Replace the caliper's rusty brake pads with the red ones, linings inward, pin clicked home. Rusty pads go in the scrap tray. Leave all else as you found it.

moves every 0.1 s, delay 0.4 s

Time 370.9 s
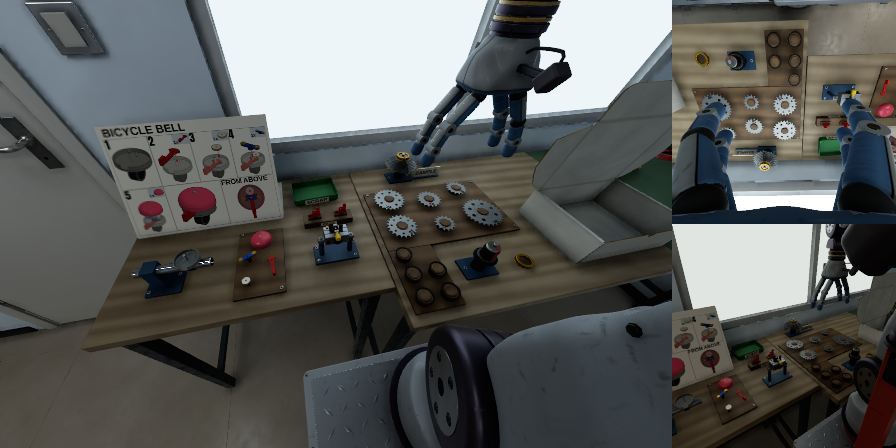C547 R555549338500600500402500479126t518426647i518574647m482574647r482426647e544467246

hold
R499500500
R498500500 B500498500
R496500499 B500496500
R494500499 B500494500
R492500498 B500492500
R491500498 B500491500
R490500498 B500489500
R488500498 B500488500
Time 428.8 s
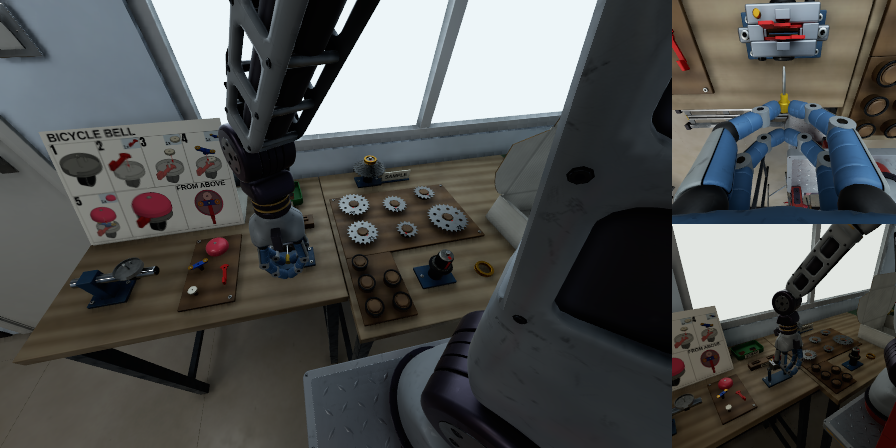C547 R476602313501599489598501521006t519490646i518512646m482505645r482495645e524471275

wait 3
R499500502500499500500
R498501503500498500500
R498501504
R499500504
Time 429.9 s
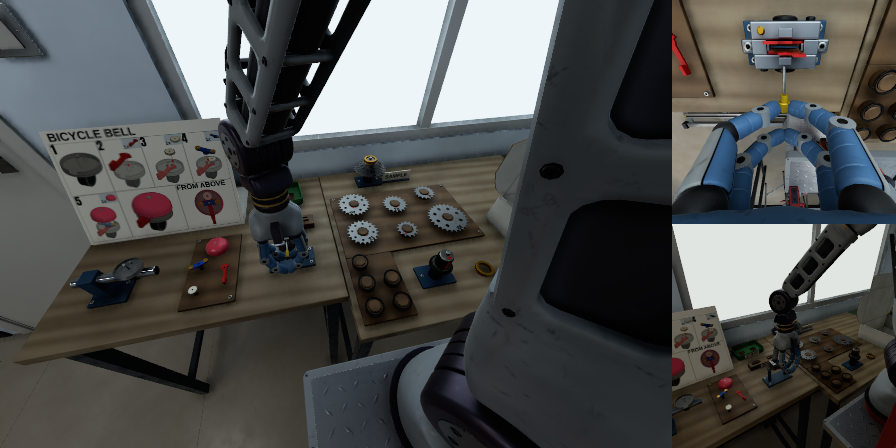C547 R476602315502599489597500523006t519490646i518512646m482505645r482495645e522471277

hold
R499500503
R498500505
R498500507
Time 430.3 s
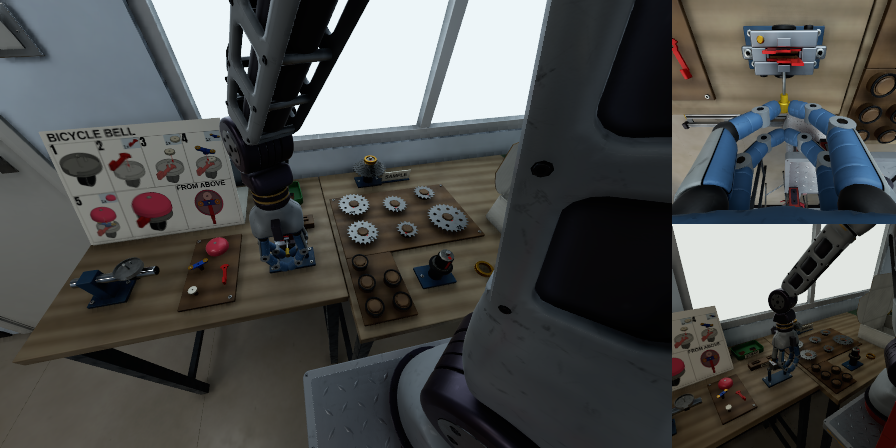C547 R476601317503599489597500523006t519490646i518512646m482505645r482495645e522471278

R499500507
R498500508
R498500508
hold
hold
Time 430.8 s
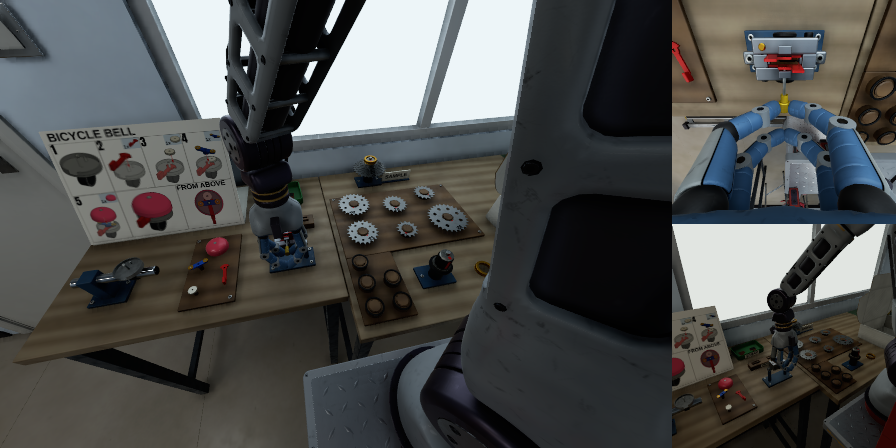C547 R475601318503599488597500523006t519490646i518512646m482505645r482495645e521472279

hold
R499500502t500530481i500458469m500461469r500538469
R499500501t500529482i500459472m500462471r500537471
Rt500510495i500484493m500485492r500514492
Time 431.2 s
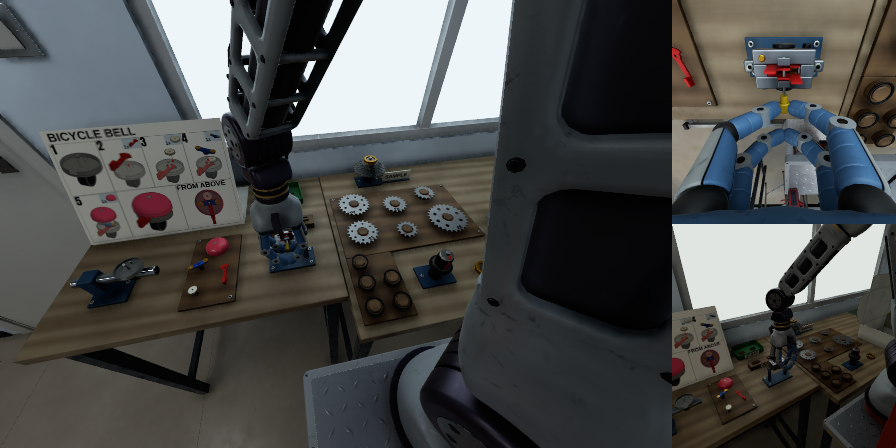C547 R475602320503599488597500523006t518490646i518512646m482505645r482495645e521472281

Rt500494502i500503501m500501500r500499500
Rr500499500
Rt500494502i500504501m500501500r500499500
Rt500496502
Rt500495501i500504500m500502500r500498500
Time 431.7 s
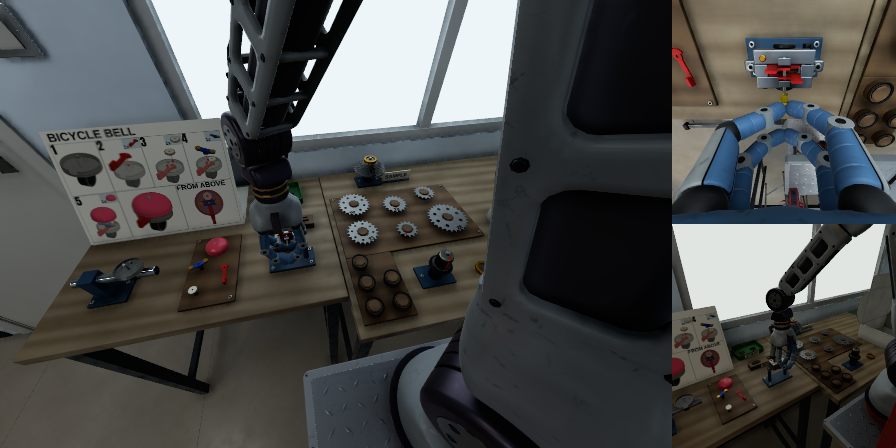C547 R475601320503599489597500523000t518495643i518509645m482505645r482495645e521472280

Rt501494501i500505500m500503500r500497500
Rt501496500i500505500
Rt500499500i500502500m500506500r500495500
R500500498501500500500m500506501r500494501
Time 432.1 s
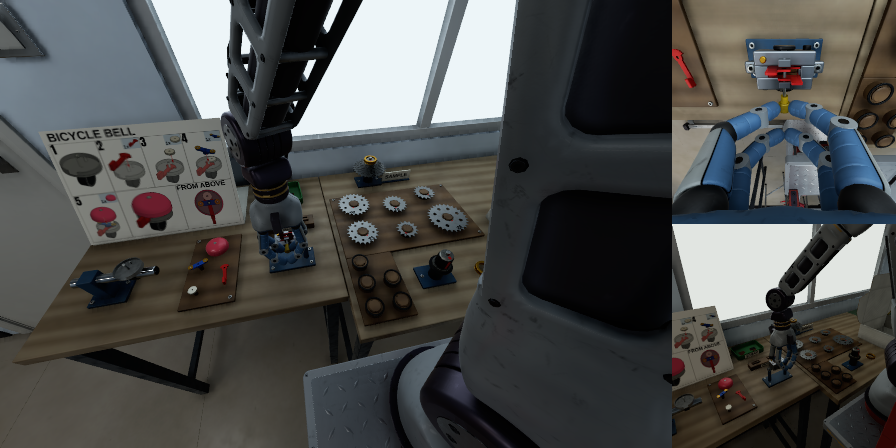C547 R475601321503599489597500523008t518488646i518513646m482507646r482492646e521472280

R502502491506501501500i500498501m500506501
R504504485511502502500r500496501
R503503488509501502500i500499500
R501501495
